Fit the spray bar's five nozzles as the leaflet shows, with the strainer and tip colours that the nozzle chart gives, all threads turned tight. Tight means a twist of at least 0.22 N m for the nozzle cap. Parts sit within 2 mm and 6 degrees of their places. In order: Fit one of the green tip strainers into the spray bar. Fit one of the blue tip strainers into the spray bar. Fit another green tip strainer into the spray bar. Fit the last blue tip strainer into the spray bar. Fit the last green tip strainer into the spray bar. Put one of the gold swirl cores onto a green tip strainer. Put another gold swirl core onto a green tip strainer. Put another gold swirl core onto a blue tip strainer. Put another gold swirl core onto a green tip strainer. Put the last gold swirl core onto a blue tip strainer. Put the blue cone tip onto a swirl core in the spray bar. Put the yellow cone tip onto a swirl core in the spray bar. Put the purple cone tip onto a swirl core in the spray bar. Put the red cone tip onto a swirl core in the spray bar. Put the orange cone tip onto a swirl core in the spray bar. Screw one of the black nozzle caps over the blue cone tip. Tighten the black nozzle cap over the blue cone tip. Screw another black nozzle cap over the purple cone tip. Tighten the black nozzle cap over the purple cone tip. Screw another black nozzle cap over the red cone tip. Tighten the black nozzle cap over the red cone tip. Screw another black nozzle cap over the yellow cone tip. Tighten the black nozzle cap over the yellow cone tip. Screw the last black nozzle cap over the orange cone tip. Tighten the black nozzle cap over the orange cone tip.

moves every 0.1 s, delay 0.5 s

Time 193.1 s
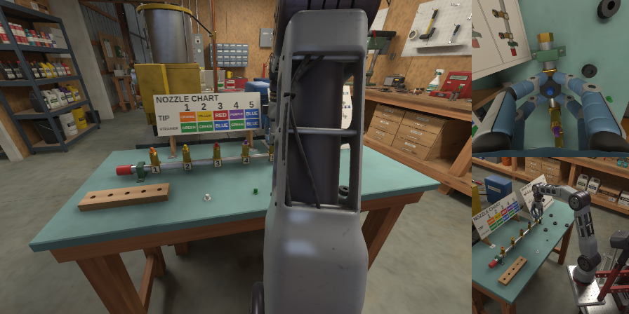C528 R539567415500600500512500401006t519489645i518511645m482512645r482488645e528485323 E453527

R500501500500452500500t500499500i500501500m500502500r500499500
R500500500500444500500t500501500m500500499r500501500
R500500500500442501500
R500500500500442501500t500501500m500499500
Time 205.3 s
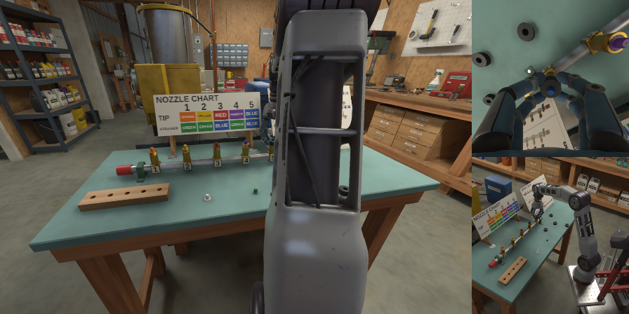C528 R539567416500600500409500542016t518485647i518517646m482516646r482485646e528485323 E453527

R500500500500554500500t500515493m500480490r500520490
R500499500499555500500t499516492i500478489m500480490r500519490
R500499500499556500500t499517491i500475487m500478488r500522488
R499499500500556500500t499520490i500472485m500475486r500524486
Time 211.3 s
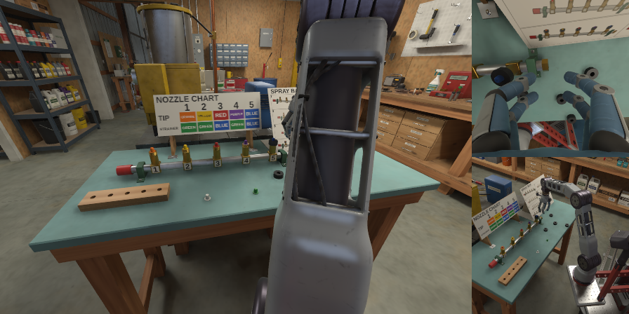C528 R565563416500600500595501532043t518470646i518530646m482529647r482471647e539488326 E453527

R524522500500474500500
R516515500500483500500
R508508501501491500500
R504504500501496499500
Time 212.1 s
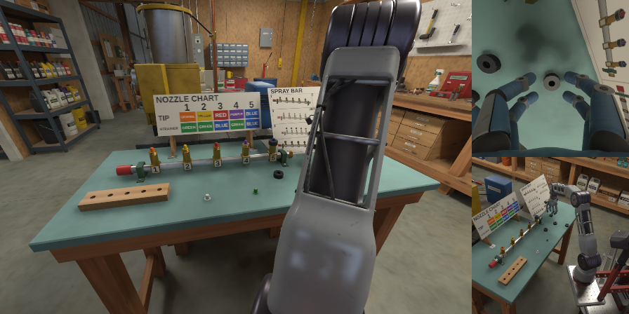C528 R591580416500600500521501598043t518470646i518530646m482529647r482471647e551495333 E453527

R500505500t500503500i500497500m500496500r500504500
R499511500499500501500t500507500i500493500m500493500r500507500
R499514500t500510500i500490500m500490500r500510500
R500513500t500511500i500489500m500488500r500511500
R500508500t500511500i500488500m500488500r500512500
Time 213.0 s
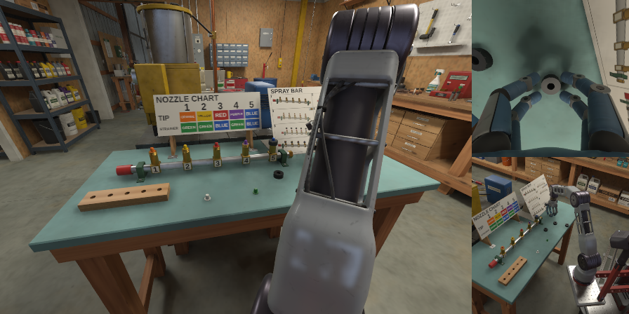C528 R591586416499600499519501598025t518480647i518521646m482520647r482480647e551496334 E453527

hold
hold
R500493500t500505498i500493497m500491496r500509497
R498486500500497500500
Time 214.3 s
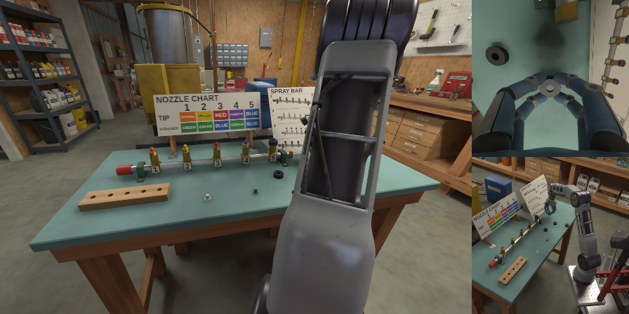C528 R580575415500600500473500596011t519487645i518513645m482513645r482487646e543491329 E453527

R454476498500447500500
R454476498500448501500
R453477498500448501500
R451482498500448501500
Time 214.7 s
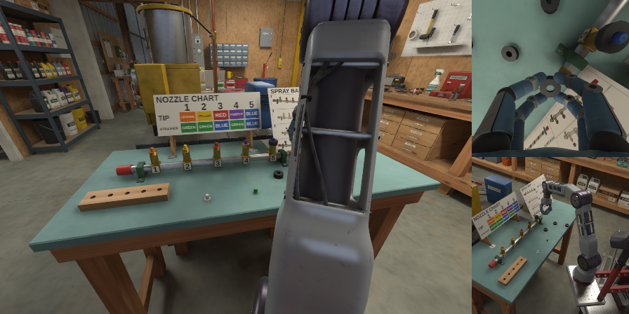C528 R561565414500600500416500554010t519487645i518513645m482513645r482488645e535486323 E453527

R449489497500448500500
R448501497500449501500
R447510497500451501500
R453514498500457501500
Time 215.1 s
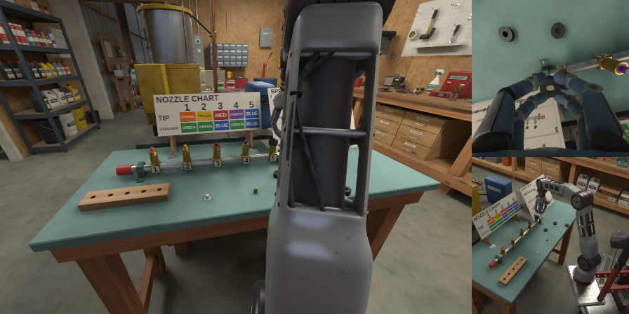C528 R542556413500600500401500485010t519487645i518513645m482513645r482488645e528483319 E453527

R461513497500465500500
R474509498500476501500
R484506499500486501500
R493503500500494501500t499505498i501492497m501491497r501508497
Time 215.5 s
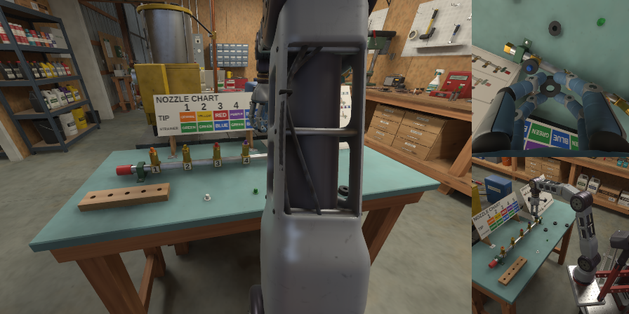C528 R521553412500600500436500423010t519487645i518513645m482513645r482488645e521482318 E453527

R497501500500497500500
R499500500
hold
hold
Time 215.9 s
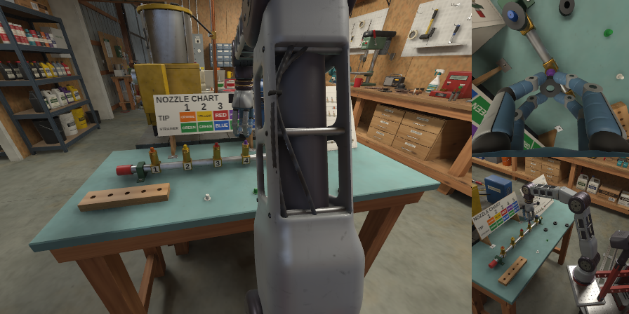C528 R508557411500600499473500404010t519487645i518513645m482513645r482488645e518483318 E453527

hold
hold
hold
hold
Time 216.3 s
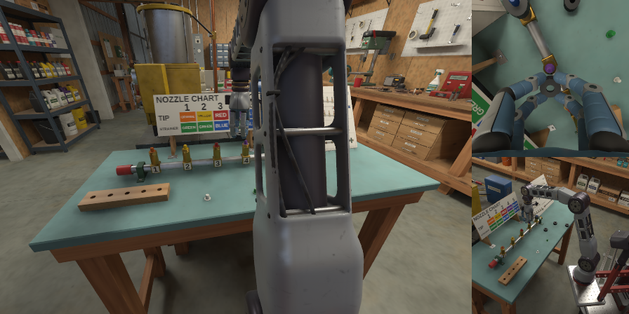C528 R506558411500600499479499402010t518487645i518513645m482513646r482487646e517483318 E453527

R507501498500500499500
R513503497
R515506497499500499500
R511509498499500499500
R506511499
R502510500500500499500
R501508500
R500506500
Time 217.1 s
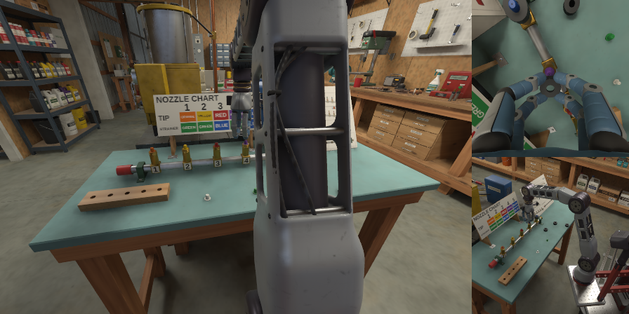C528 R508558410501600499479500402010t518487645i518513645m482513646r482487646e518482317 E453527

hold
R500502500
R500501500
R500501500
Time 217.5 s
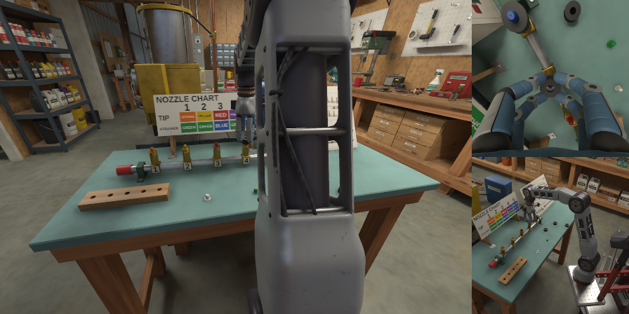C528 R511563410502600498479499402010t518487645i518513645m482513646r482487646e519483318 E453527

hold
hold
R500501500t500507497i501491496m501489495r501510496
R500503500i501490496m501488495
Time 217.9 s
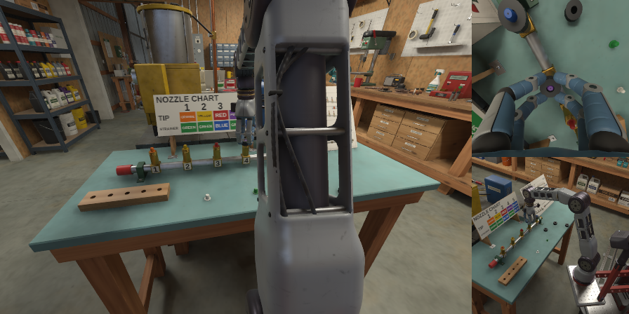C528 R511564410502600498479499402010t518487645i518513645m482513646r482487646e519483318 E453527

R500504500
R500503500500501500500
R500501500500505500500
R500500500500511500500
R500501500500521500500
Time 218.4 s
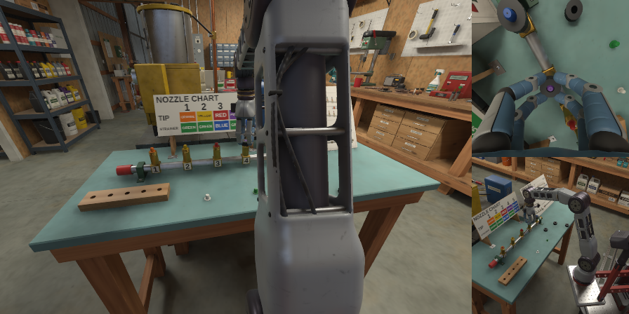C528 R511565410502600498479499402010t519487645i518513645m482513646r482487646e519483318 E453527

R500501501500531500500
R500501501500542500500
R500500501500550500500t499508497i501488495m501487494r501512495
R501500501500555500500t499510496i501486494m501485493r501514494
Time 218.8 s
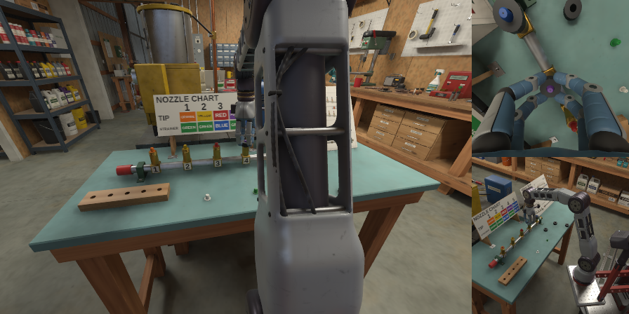C528 R511565410502600498472499404010t519487645i518513645m482513646r482487645e519483318 E453527

R501501501499556500500t499511495i501484493m501483492r501516493
R501501501499556500500i501484493m501483492
R501500501499556500500m501483493r501515494
R501500501500556499500i500485493r500515493
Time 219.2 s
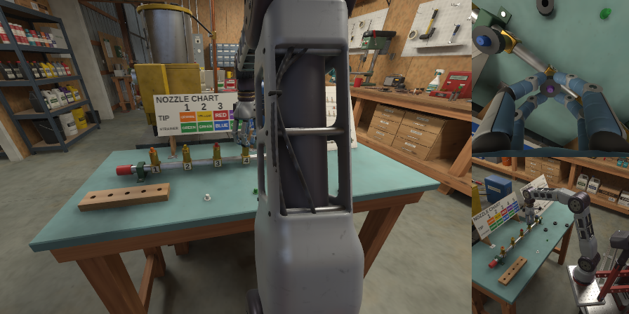C528 R511565410501600498427499432010t519487645i518513645m482513646r482488645e519483319 E453527

R501500501500556499500
R501500501500555500500
R501500500500556500500
R501500500500556500500
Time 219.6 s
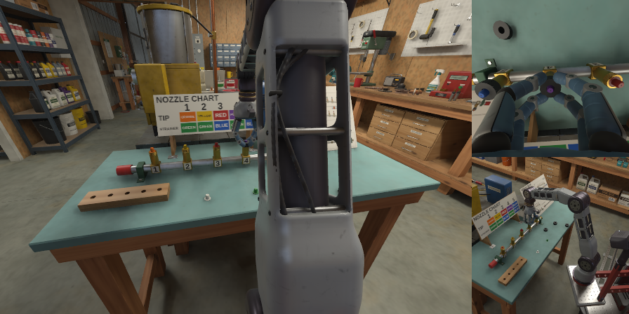C528 R511565410499600497400499493009t519488645i518512645m482512645r482489645e519483319 E453527

R501500500500556500500
R501500500500556500500
R501500500499556500500
R501500500499556500500
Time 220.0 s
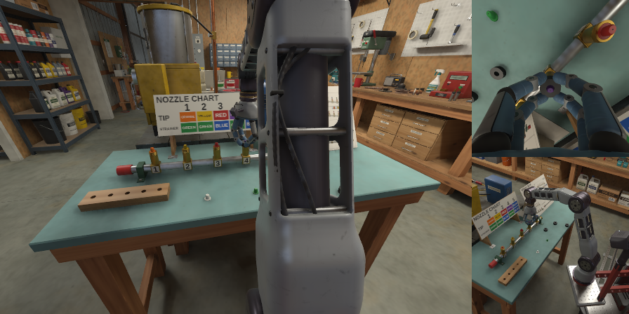C528 R512565410497600499430499571009t519488645i518512645m482512645r482489645e520483318 E453527

R501500500500556500500
R501500499500555499500
R501500499500555499500
R501500499500556500500
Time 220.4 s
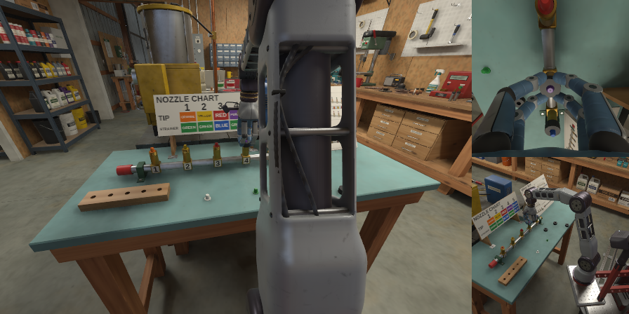C528 R512566410497600501500499600008t519488645i518512645m482511645r482489645e520482317 E453527

R501500499500556500500
R500500499499556500500
R500500499499556500500
R500500500500556500500
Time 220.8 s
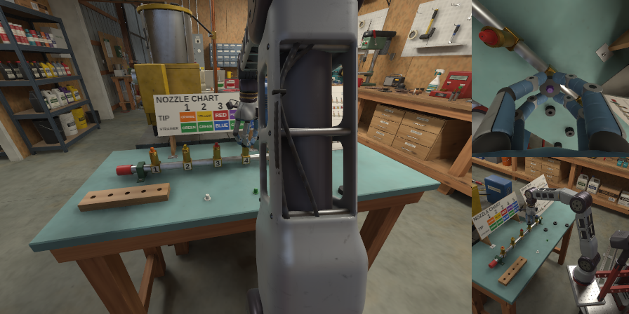C528 R512566410499600502570499572008t519488645i518511644m482511645r482488645e519482316 E453527

R500500500500556499500
R500500500499556499500
R500500500499556500500
R500500500500556500500
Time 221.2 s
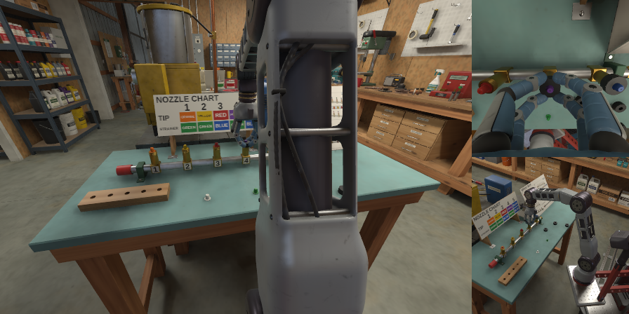C528 R512566410500600502600500502008t519488645i518511644m482511645r482488645e519482316 E453527

R500500500500552499500
R500500500500534499500
R500500500500514500500
hold
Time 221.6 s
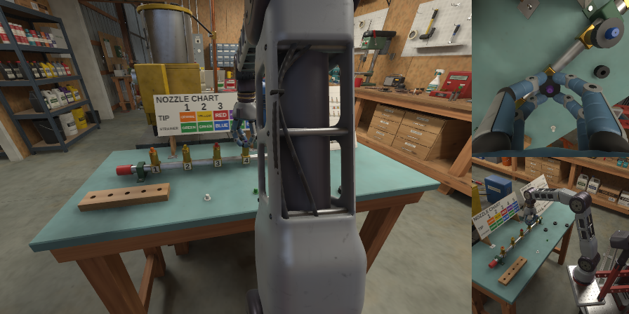C528 R511566410502600501573499432008t519488645i518511644m482511645r482488645e519482317 E453527

R500500500500500500500
hold
Rt499508497i500488495m500487494r500514494
R500500500500498500500t499501500i500497499m500496498r500505498
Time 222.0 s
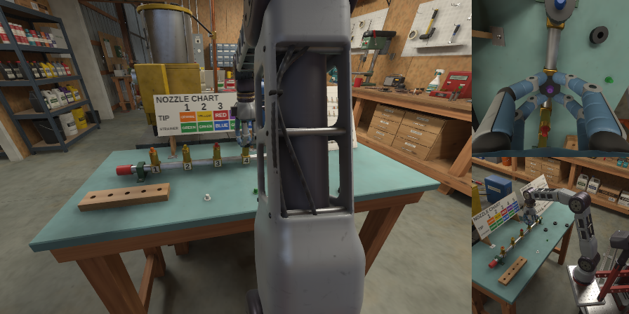C528 R511566410503600500532499405007t519488645i518511644m482511645r482488645e518482317 E453527

R500500500500497500500t499493502i500507502m500507501r500494501
R500500500500497500500t499491501i500510502m500510501r500491501
R500501500500494500500t499491501i500511502m500510501r500490501
R500501500500487500500t500494501r500492501
R500500500500474500500t500498500i500503500m500503500r500497500
R501499500500458501500i500499500
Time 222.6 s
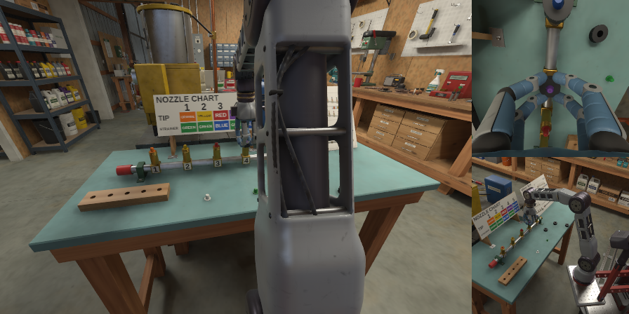C528 R511566410503600500533499405008t519488645i518512644m482511645r482488645e518482317 E453527

R501500500500447501500t500501500i500499500m500499500r500501500
R501500500500443501500
R500500500501442500500
R501500500501442500500
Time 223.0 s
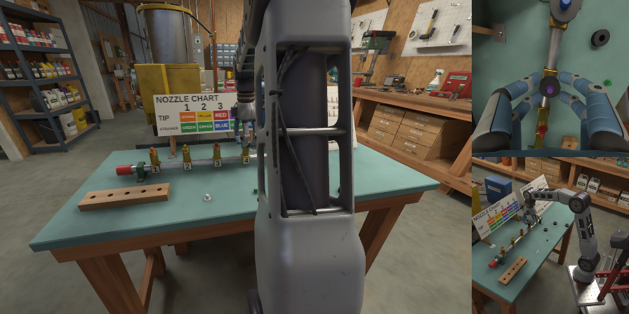C528 R511566410503600500545499411029t518478647i518522647m482522646r482478646e518482317 E453527

R501500500500442500500
R501501500499442500500
R500500500500441501500
R500500500500441501500
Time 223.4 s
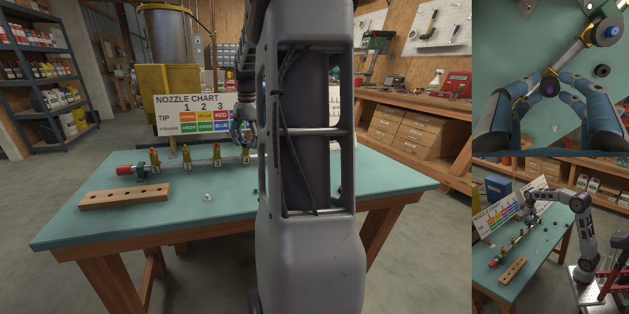C528 R512566410501600501593499463028t518478647i518522647m482522646r482478646e519482316 E453527

R500500501500442500500
R500501501500442500500
R500500501500442500500
R500500500500442500500
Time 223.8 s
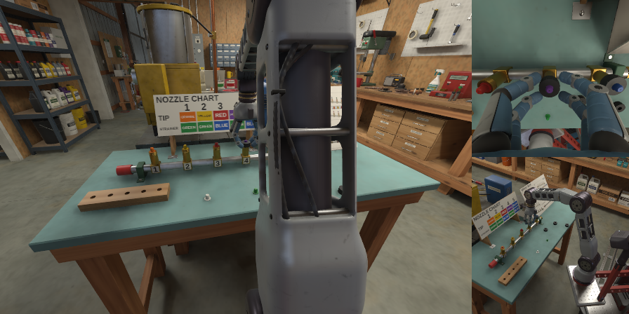C528 R512566410500600502591499542028t518478647i518522647m482521646r482478646e519482316 E453527

R500500500500442500500
R500500500500442500500
R500500501501442500500
R499500500501442500500
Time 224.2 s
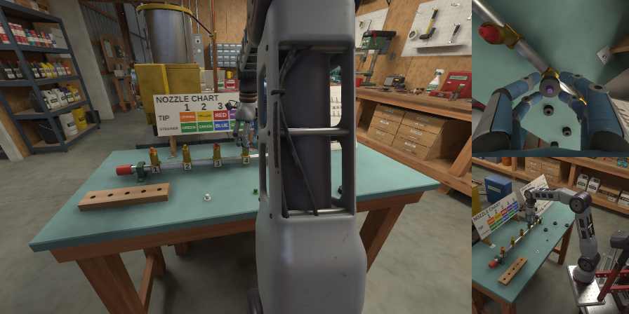C528 R512566410498600501533500595028t518478647i518522647m482521646r482478646e519482317 E453527

R500500500500441500500
R500500500500441500500
R500500500500442500500
R500500499501442500500
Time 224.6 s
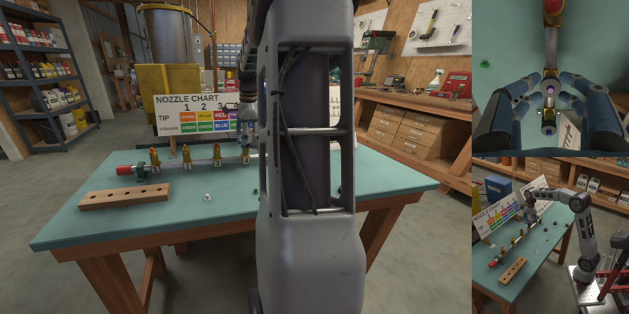C528 R512566410499600500455500589028t518478647i518522647m482521646r482478646e519483318 E453527

R500500500501442500500
R500500500500442500500
R500500500500442500500
R500500500501442500500
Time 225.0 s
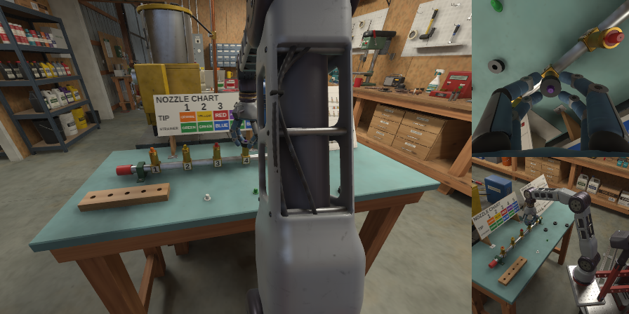C528 R512566410499600499407500538028t518478647i518522647m482521646r482478646e519483318 E453527

R500500500501442501500
R500500500500442501500
R500500500500454500500
R500500500501475500500
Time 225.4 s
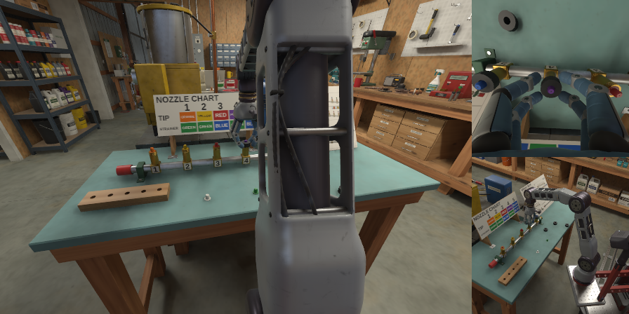C528 R512566410500600499413500450028t518478647i518522647m482521646r482478646e519483318 E453527

hold
R500500500500499500500
hold
hold
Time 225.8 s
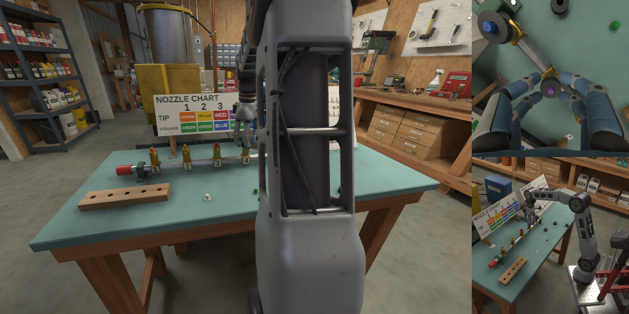C528 R512566410500600500475499403028t518478647i518522647m482521646r482478646e519483318 E453527

R500500500500502500500t500502500i500498500m500499500r500501500
R500500500500503500500t500505500i500495500m500495500r500505500
R500500500500503500500t500505500
R500500500500503500500t500505500i500495500m500495500r500505500
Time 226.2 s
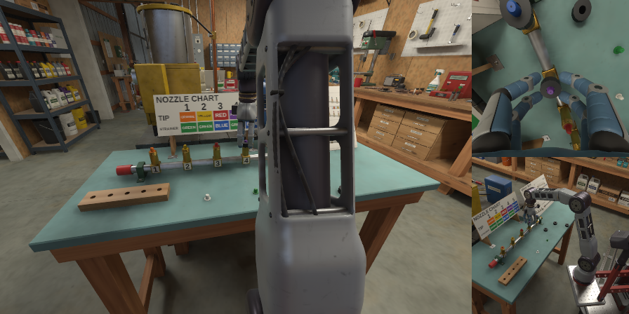C528 R512566410500600500488500401028t518478647i518522647m482521646r482478646e519482318 E453527

R500500500500503500500t500505500i500495500m500495500r500505500
R500500500500504500500t500502499i500498499m500498499r500502499
R500500500500510500500t500505498i500493497m500492497r500507497
R500500500500520500500t500508496i500489495m500487495r500512495
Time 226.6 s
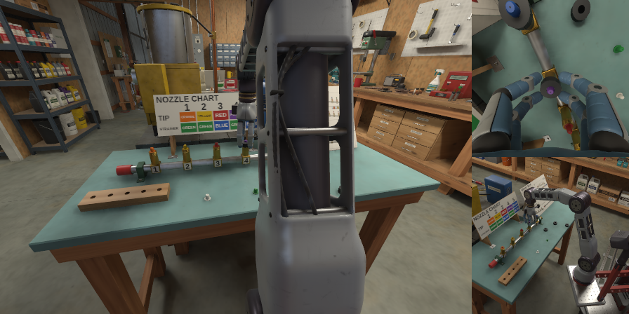C528 R512566410500600500485500401022t518481647i518519647m482519646r482480646e519482318 E453527

R500500500500536500500t500509496i500488495m500486494r500512495
R500500500500549500500r500511496
R500499500500556500500i500489496r500511496
R501499500499558500500t500508497i500488495m500486495r500513495
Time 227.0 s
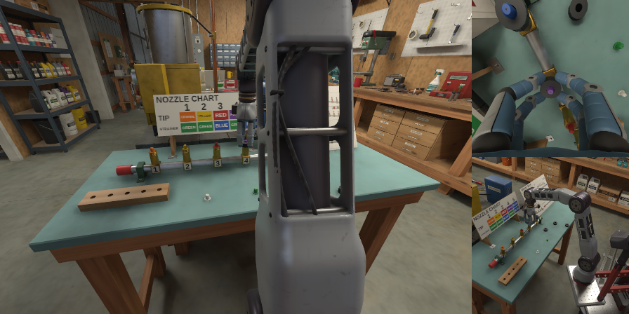C528 R512566410500600500482500402014t518485647i518515647m482516647r482484647e519482318 E453527

R501499500499558500500t500509496i500486494m500485494r500515494
R501499500499558499500i500485493m500484493r500515493
R500499500500558499500
R500499500500558499500
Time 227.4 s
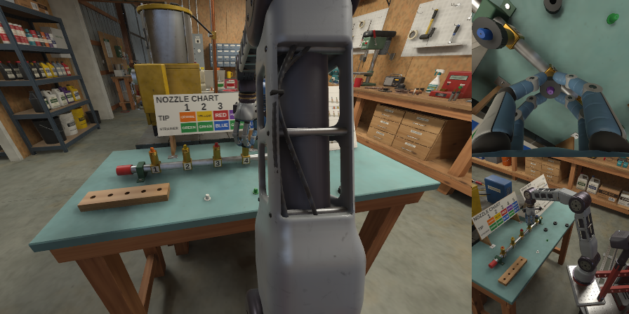C528 R512566410500600500433500426008t519488645i518512645m482513645r482487645e519482317 E453527

R501499500500558500500
R501499500500558500500
R501499500500558500500
R501499500499558500500
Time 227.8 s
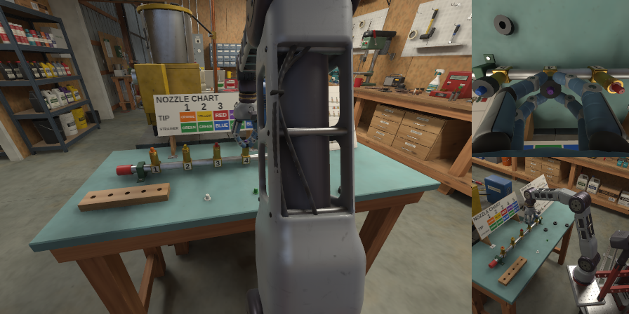C528 R512566410500600500400500496007t519489645i518512645m482513645r482488645e519482318 E453527

R501499500499559500500
R501499500500559500500
R501499500500558499500
R501499500500558500500
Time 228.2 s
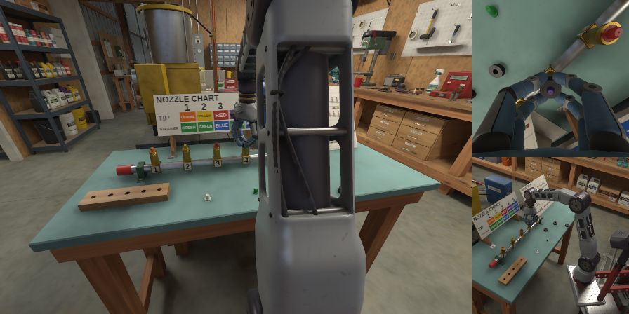C528 R512566410500600500421500562007t519489645i518512645m482513645r482488645e519482317 E453527

R501499500499558500500
R501499500500558500500
R501499500500558500500
R501499500500558500500
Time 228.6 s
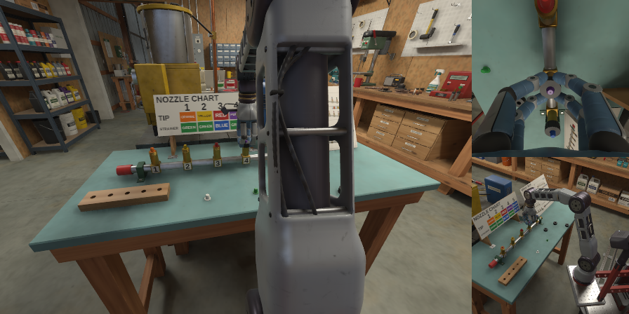C528 R511567410500600500501500600007t519489645i518511645m482512645r482488645e519482318 E453527

R501499500499558500500
R500499500499558500500t499509496m501487494r501516493
R500499500500558500500
R500499500500558499500
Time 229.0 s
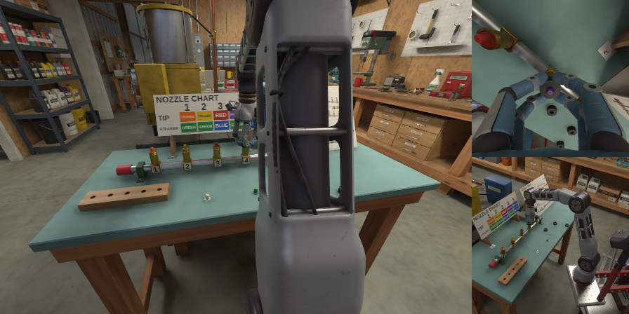C528 R512567410500600500565500576006t519489645i518511644m482512645r482487645e519482318 E453527

R500499500500559499500
R500499500500559500500
R500499500500558500500
R500499500500554500500
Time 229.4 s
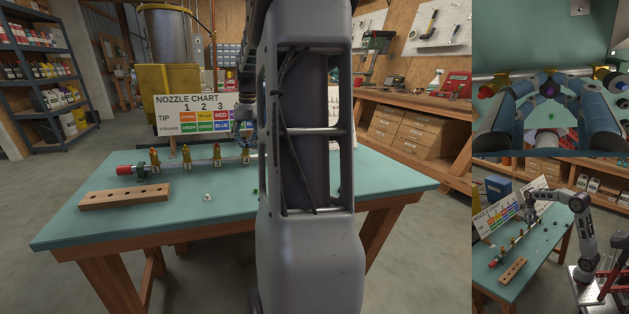C528 R512567410500600500600500496006t519489645i518511644m482512645r482487645e519483318 E453527

R500499500500536500500
hold
hold
hold
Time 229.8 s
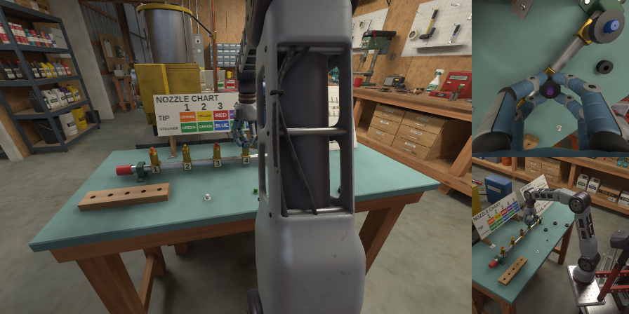C528 R512567410500600500566500425006t519489645i518511644m482512645r482487645e519482318 E453527

hold
hold
R500498501
hold
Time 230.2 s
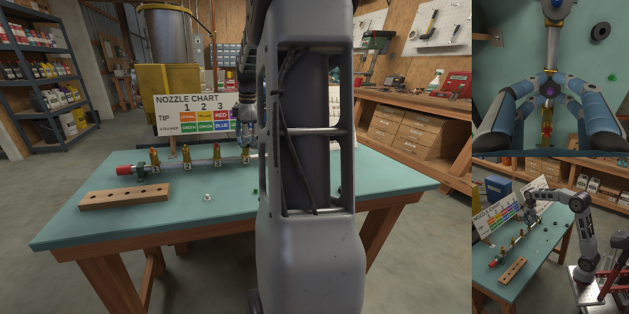C528 R512567410500600500530500405006t519489645i518511644m482512645r482487645e519482317 E453527

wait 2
R500498500500499500500t499504498i500493497m500493497r500508497
R500498500500498500500t500499500i500499500m500499500r500501500
R500498500500497500500i500501500m500501500r500499500
R501498500500496500500
R501498500500491500500t500500499i500500499m500501499r500500499
R500499500500482500500t500499499i500500499r500500499
R500499500500466500500t500495500i500504500m500504500r500496500
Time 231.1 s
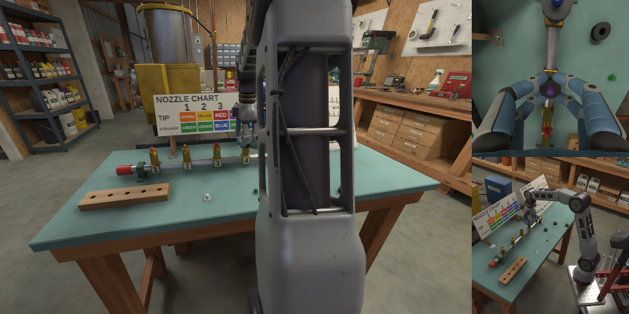C528 R512567410500600500531500405007t519489645i518511645m482513645r482487645e519482318 E453527

R500500500500452500500t499492501i500507500m500506500r500494500
R500500500500444500500t499492502i500508501m500507501r500493501
R500500500500442500500t499496501i500505501m500504501r500496501
R500500500501442501500r500499501
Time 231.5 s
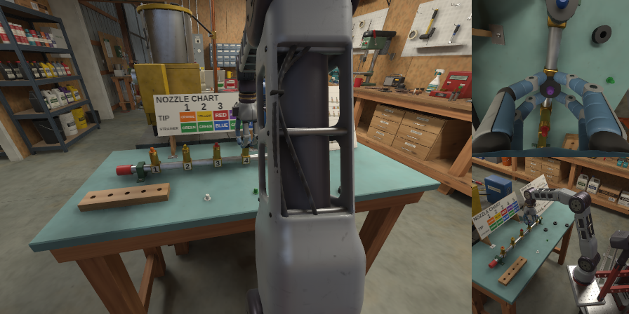C528 R512566410500600500540500408011t519487645i518514645m482515645r482484646e519482318 E453527

R500500500500442501500i500500501
R500500500500442500500
R500501500500441500500
R500500499501442501500
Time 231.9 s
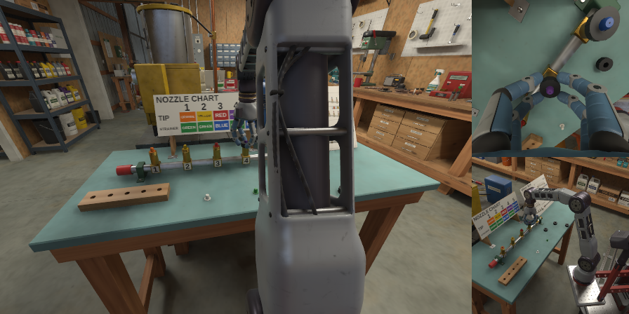C528 R512566410500600500588500452025t519479646i518520645m482521646r482479646e519483318 E453527

R500500500500442501500
R500500500500442500500
R500501501500442500500
R500500500501442500500
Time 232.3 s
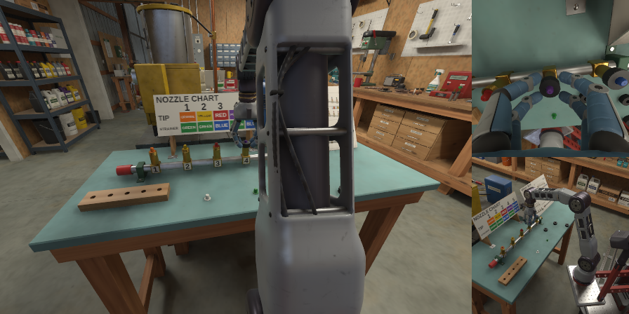C528 R512566410500600500595500530027t518479646i518521646m482522646r482478647e519483318 E453527

R500500500501442501500
R500500499500441500500
R500500500500442500500
R500499500500442500500
